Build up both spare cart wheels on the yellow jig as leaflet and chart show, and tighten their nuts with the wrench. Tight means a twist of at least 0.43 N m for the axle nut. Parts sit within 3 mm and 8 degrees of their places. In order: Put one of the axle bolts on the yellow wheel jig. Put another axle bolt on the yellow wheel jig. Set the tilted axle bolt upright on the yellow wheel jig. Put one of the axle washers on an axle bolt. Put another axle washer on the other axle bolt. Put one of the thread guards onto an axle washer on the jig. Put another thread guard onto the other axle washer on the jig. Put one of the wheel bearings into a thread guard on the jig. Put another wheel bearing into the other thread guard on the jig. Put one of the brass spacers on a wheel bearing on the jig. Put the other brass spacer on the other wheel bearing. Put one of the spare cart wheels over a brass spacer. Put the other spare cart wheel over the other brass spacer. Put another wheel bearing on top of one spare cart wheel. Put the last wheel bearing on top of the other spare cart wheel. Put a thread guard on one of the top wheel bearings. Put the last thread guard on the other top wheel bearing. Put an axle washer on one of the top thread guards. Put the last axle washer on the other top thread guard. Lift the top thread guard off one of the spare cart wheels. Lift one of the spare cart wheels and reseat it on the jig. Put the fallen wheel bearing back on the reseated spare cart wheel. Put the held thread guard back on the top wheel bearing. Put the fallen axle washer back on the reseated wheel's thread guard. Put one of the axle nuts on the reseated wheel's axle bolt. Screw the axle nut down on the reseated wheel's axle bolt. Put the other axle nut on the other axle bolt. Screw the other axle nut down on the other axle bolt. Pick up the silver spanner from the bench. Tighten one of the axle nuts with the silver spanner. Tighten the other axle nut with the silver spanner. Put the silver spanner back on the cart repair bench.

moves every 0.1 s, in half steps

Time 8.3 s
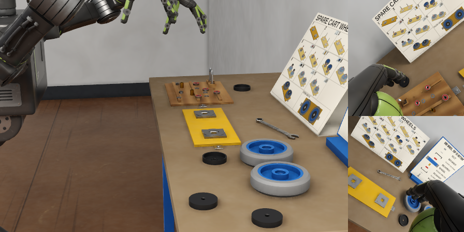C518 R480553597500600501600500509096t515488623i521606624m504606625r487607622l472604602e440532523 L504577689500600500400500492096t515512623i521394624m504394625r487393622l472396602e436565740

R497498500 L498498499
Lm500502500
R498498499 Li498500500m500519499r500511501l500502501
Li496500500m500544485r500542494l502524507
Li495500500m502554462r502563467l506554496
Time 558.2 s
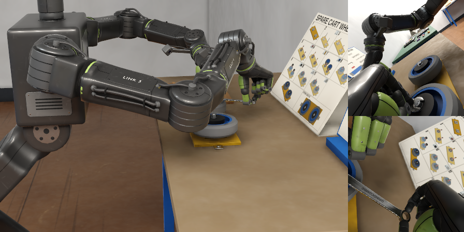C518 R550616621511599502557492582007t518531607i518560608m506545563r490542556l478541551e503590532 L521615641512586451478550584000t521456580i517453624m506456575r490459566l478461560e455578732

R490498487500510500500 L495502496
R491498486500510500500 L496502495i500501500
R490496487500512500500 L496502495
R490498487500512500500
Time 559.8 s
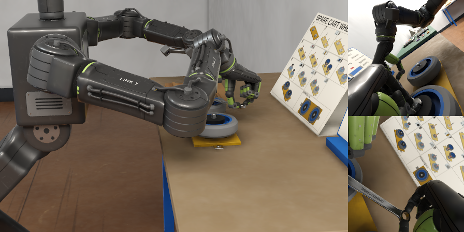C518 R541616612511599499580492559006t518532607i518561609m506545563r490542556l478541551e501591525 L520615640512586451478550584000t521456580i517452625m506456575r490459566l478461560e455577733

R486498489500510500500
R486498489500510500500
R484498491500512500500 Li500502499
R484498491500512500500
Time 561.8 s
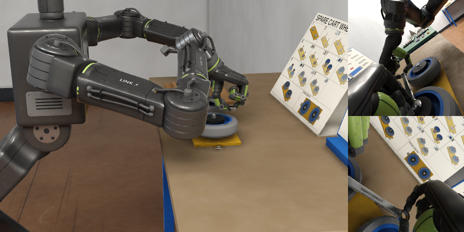C518 R534616607510599497592492539006t519532606i520561609m506545563r490543556l478541551e501592525 L520615639512586451479550584000t521456580i517454624m506456575r490459566l478461560e455577732

R490498497500504500500
R484498495500508500500 L494502501
R482500494500508500500 Li502509496
R484500495499508502500
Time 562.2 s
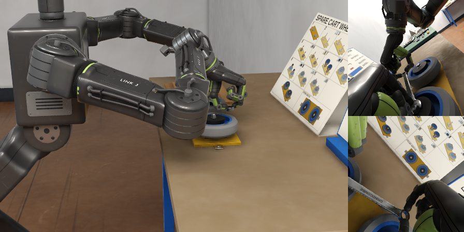C518 R533616606510599497594492534005t518533606i520562609m506545563r490543556l478541551e501592525 L520615639512586451478550584000t521456580i518453624m506456575r490459566l478461560e454577733

R485500496t500506498i500488493 Li502510495
R488498499498502499500 Li501512495
Rt501505498e501494498 L493502500
Li500513494
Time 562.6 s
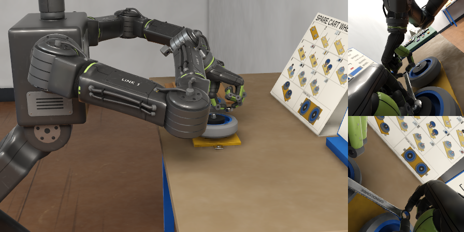C518 R532616607510599496594492532005t517534606i518563609m506545563r490543556l478541551e501592526 L520615639512586451478550584000t521456580i518454624m506456575r490459566l478461560e454577733

Li502511495
R494500495 Li502510495
R497500498499496502500
R504500501500490500500i503486492 L498504503
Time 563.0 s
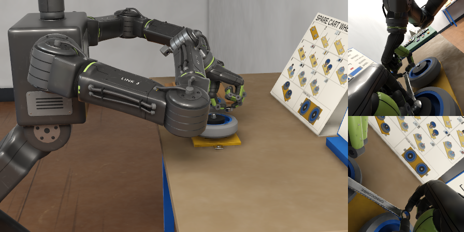C518 R532616607510599496594492533005t517534606i518563609m506545563r490543556l478541551e501591526 L520615639512586451479551584000t521456580i518454624m506456575r490459566l478461560e455577733

R512498504500486500500 L499506504
R515498506500484500500t501504498 L500508503
R517498508500482500500t500505498
R518498509501482498500t500507497 Li502511495
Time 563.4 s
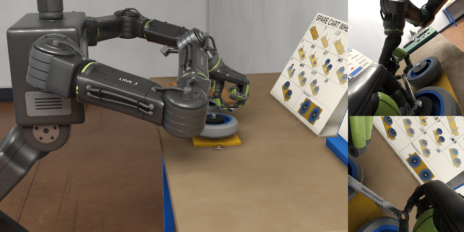C518 R535616608510599497590493544006t519531607i519560609m506545563r490543556l478541551e501591525 L520615639512586451479551584000t521456580i518455623m506456575r490459566l478461560e455578732

R517500508503486500500 L498508503
R512506504506490502500
R506512502509494504500
R503514500511498506500
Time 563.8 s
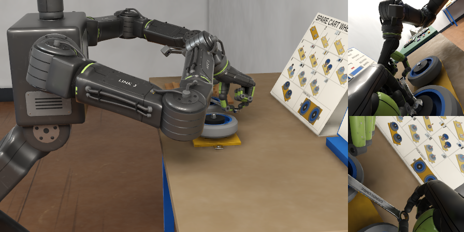C518 R538618610508600501586492550006t519531607i519560609m506545563r490543556l478541551e500593523 L520615640512586451478551583000t521456580i518455624m506456575r490459566l478461560e455578732

R500514500511500506500
R498514499511500506500
R498514499512500507500
R497514500511500506500
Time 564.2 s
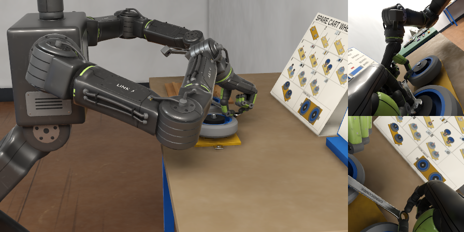C518 R538621610503599510586492550006t519531607i519560609m506545563r490543556l478541551e497596521 L520615640512586451478550584000t521456580i518455624m506456575r490459566l478461560e455578732

R497516500511500506500
R497518498511500506500
R497518498508500506500
hold
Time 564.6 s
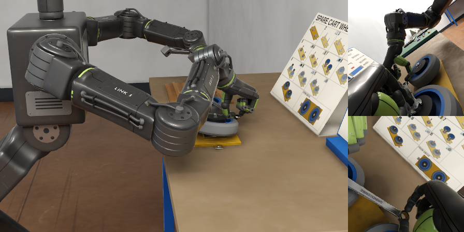C518 R538622611499598518586492550006t518532606i519561609m506545563r490543556l478541551e496599519 L520615640513586451478550584000t521456580i518455623m506456575r490459566l478461560e455578732

hold
Rt500505498i502488492
Rt500503499i501494496
Rt500499500i499500500
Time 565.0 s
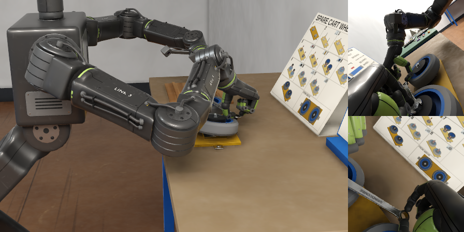C518 R538623611499598518587492550006t519532606i519562609m506545563r490543556l478541551e496599519 L520615640512586451478550584000t521456580i518455623m506456575r490459566l478461560e455578732

Rt500497500i500502500
Rt500495502i500504500
Rt499491503i499509500m500499503r500499502l500499501
Rt498489504i499507499m500498507r500499503l500499503
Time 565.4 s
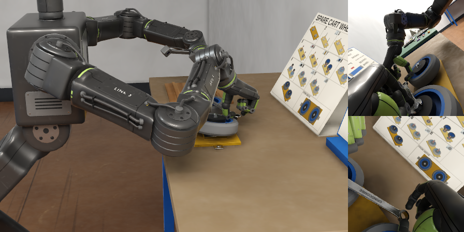C518 R538622611498598518587492549010t519531604i518568609m506544564r490542557l478541551e496599519 L520615640512586451478550584000t521456580i518455623m506456575r490459566l478461560e455578732

Rt497487503i499503499m500498507r500500505l501497504
Rt496488502m500500506r500500505l501499505
Rt496487503m500500505r500499503
Rt497488502r500500502l501500503
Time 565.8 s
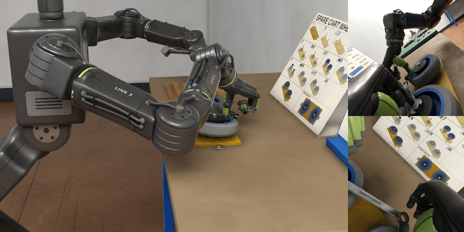C518 R539622611498598518587492549014t518527605i517570608m506543573r490541562l478539557e496598519 L520615640512586451478551583000t521456580i518455623m506456575r490459566l478461560e455578732

R488516499501502496500t497488502m500500502r500500502 Li502510495
R485514504504502491500t497487502r500500502l500500502
R480510507506500489500t499487502r500500502
R477510510507502488500t499486502l500500501
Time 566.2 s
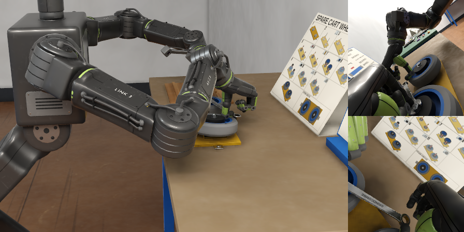C518 R538621612505598521587486548016t515526605i517570608m506543574r490541565l478539559e495600519 L520615640512586451478551584000t521456580i518456623m506456575r490459566l478461560e455578732

R471508526506502489500r500499501
R463506542
R460504553t500487501r500499501e516508542
R461498555t501490500e518504546
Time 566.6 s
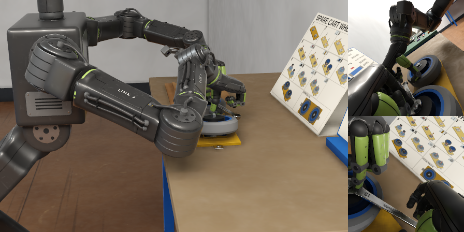C518 R532621622507597522586483547026t514515607i517570608m506543574r490540566l478539559e497602525 L520615640512586451478550584000t521456580i518456623m506456575r490459566l478461560e455578732

R468498549t503495500e515504544
R478502536t504500499
R487502520t502508499
Rt500510499
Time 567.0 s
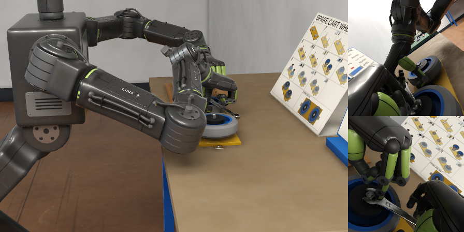C518 R528621628508597522586482547024t518517607i517570608m506543574r490540566l478539559e499603532 L520615640512586451478551584000t521456580i518456623m506456575r490459566l478461560e455578732

Rt499509499
hold
Rt500503500
Rt500502500i500495500
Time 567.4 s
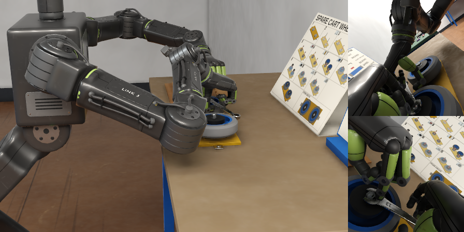C518 R528621628508597522586482547017t517525607i517569608m506543574r490540566l478539559e499603532 L520615640512586451478550584000t521456580i518456623m506456575r490459566l478461560e455578732

Rt500502500
Rt500503500i500495500
Rt500503500i500495500
Rt501503500i501495500
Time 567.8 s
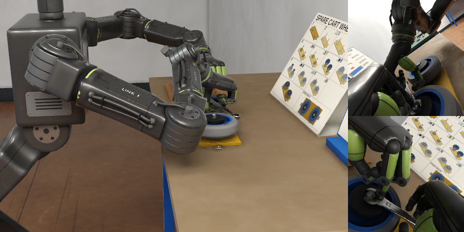C518 R528621628508597522586482547010t517528607i518563608m506543574r490540566l478539559e499603532 L520615640512586451478550584000t521456580i518456623m506456575r490459566l478461560e455578732

Rt501503500i501495500
Rt500503500i501495500
Rt500503500i501495500
Rt500504500i500499500
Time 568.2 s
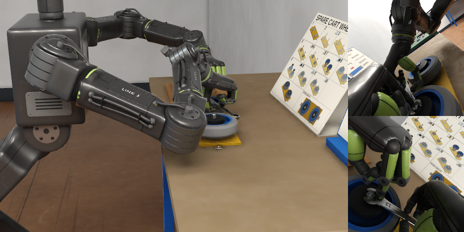C518 R528621628508597522586482547003t518532607i519557609m506543574r490540566l478539559e499603532 L520615640512586451478550584000t521456580i518456623m506456575r490459566l478461560e455578732

Rt500504500
R497498500t500501499i500497498
Rt500502498i501494497m500500497r500500497l501501498
hold
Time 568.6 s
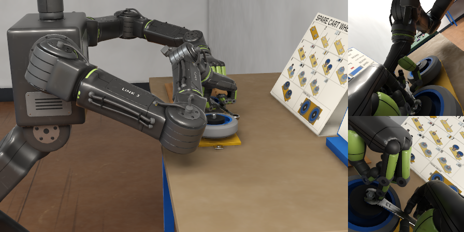C518 R528621628508597522586482547002t518533606i519557608m506543572r490540564l479539558e499603532 L520615640512586451478550584000t521456580i518456623m506456575r490459566l478461560e455578732

Rt501503498i501495498m500500497r500500497l501500497
Rm500500497r500500497l500500498
Rm500500497l500500498
Rt500502499m500500497r500500497l500500498
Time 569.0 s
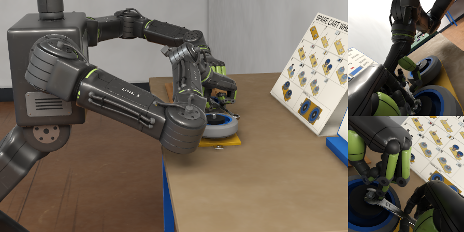C518 R528621628508597522586482547001t518534606i519557608m506543568r490540561l479540555e499603532 L520615640512586451478550584000t521456580i518456623m506456575r490459566l478461560e455578732

L494500501
Rm500500497r500501498l501501498 L493484502
L486474512
R498496499497500498500 L472480527
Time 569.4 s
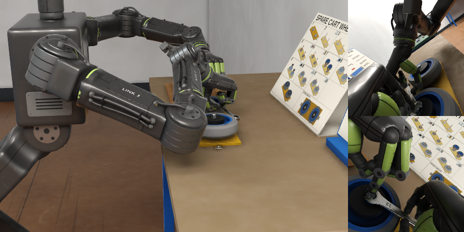C518 R528621628508597522586482547001t518534606i519557608m507543565r490541559l479540553e499603532 L519612642512587451478550584000t521456580i519463619m506456575r490459566l478461560e453577733

R497492500495500496500m500501499r500501499l500501499 L461492538i498494503
R497490500495500496500 L456500542i498491505
R498492499495500496500 L462506537i498491504
R500492497494500498500 L474520525i499495502
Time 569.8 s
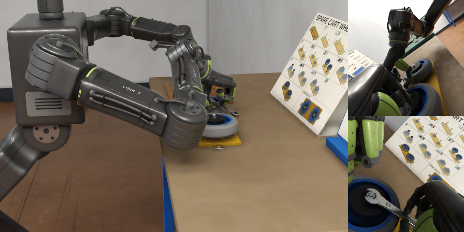C518 R528620628511598518586482548002t518534606i519557608m506544564r490542558l479541552e500601533 L510613650512586451478550584000t521456580i518454624m506456575r490459566l478461560e442577738

R500490497494500498500 L482526514
R500490497495500496500 L492522504
R500492497495500496500 L497514500
R498492496494500495500 L498506499
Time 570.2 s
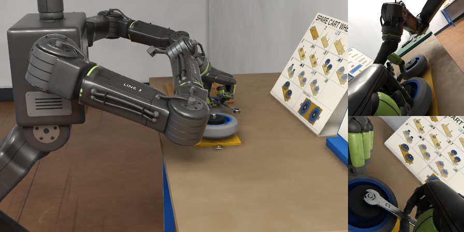C518 R528619628513598514585482549002t518534606i519557608m506544564r490542558l479541552e501599535 L509618652512586451478550584000t521456580i517452625m506456575r490459566l478461560e440578738

R498492496495500496500
R500494497
R504496495
R506496492
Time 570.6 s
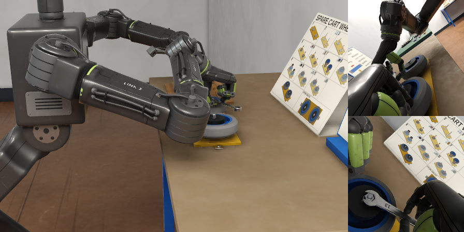C518 R529618627514598512585482549002t518534606i519557608m506544564r490542558l479541552e502598535 L509618652512586451478550584000t521456580i517452625m506456575r490459566l478461560e440579738

R507496488
R507498488
R508498489
R508498489
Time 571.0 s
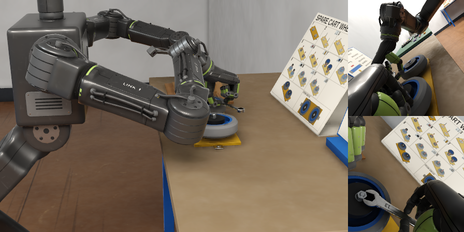C518 R531618625514598512585482549002t518534606i519557608m506544564r490542558l479541552e501598533 L509618652512587451478550584000t521456580i517452625m506456575r490459566l478461560e440579738

R506496489
hold
R500498497
hold
hold
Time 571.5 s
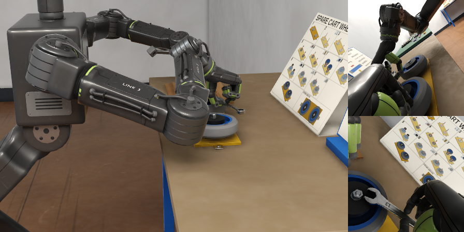C518 R531618624514598512585482549002t518534606i519557608m506544564r490542558l479541552e501598532 L509618652512587451478550584000t521456580i517452625m506456575r490459566l478461560e440579738

R502486494500496500500 L501480498
R506476489500492500500 L507464498i500501500
R504480488500494500500 L522456501e514482498
L534456505
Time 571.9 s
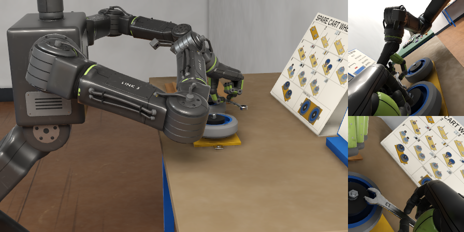C518 R532615623513598513583482552002t518534606i519557608m506544564r490542558l479541552e501596530 L512611653512587451478550584000t521456580i517453624m506456575r490459566l478461560e441577738

L536460505i500499500
L532466504
R498498499 L519478502
hold
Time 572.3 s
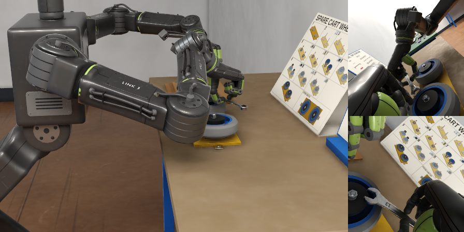C518 R533615623513598513583482552002t518534606i519557608m506544564r490542558l479541552e501596530 L518606654511587451478550584000t521456580i517452624m506456575r490459566l478461560e446575736

hold
hold
R498484499
R498472499
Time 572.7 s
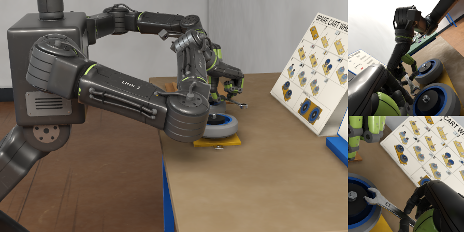C518 R532613623513598513583482552002t518534606i519557608m506544564r490542558l479541552e501596530 L518606654512587451478550584000t521456580i517452624m506456575r490459566l478461560e446575736

R498468499
R497474498
R497484498
hold
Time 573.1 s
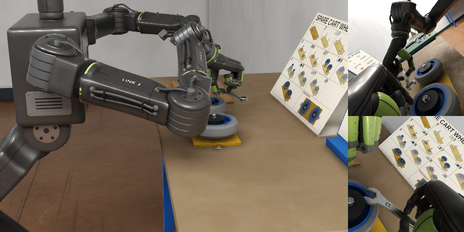C518 R532609623513598513583482552002t518534606i519557608m506544564r490542558l479541552e502593531 L518606654512587451478550584000t521456580i517452624m506456575r490459566l478461560e446575736

hold
R500498497
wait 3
R500498497
hold
Rt499502499i501495497r500501499
hold
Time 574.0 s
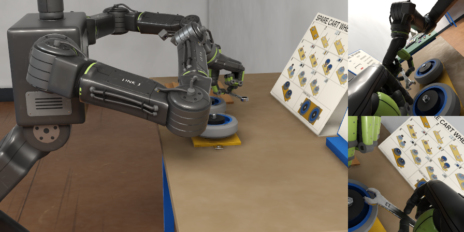C518 R533609623513598513583482552002t518534607i519557608m506544564r490542558l479541552e502593531 L518606654512587451478550584000t521456580i517452624m506456575r490459566l478461560e446575736

hold
B503502500
B512508500
B524517500
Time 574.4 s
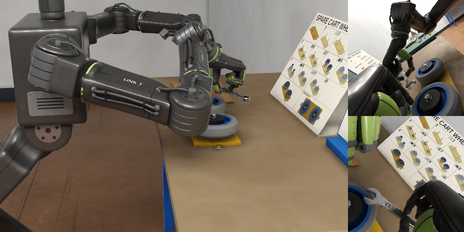C518 R535608624514598513583481552002t518533607i519556608m506544564r490543557l479541552e504593533 L520605655512587452479550584000t521456580i517452624m506456575r490459566l478461560e448575738

B535525500
B543531500
B547533500
R500498500 B546532500
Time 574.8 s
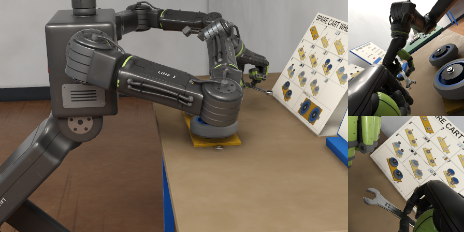C518 R554609641513598513583482552002t518533607i519556608m506544564r490543557l479541552e521593547 L540606672512587451478550584000t521456580i517452624m506456575r490459566l478461560e464575752

B541529500
B533524500
B523516500
B510507500
